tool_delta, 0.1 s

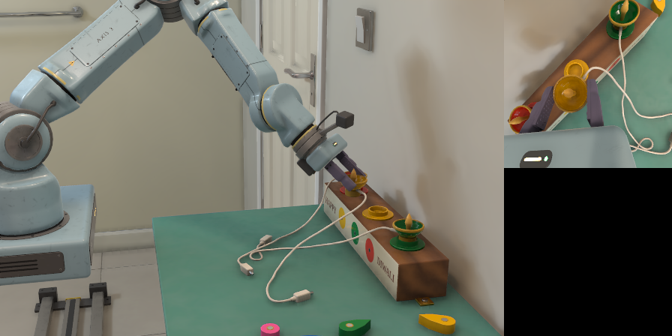R 174 399 1151, 68 65 -33, -43 0 -90, 49. Camera 533, 0 31 95, 100 1 0

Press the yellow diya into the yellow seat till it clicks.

R512493523487500511488
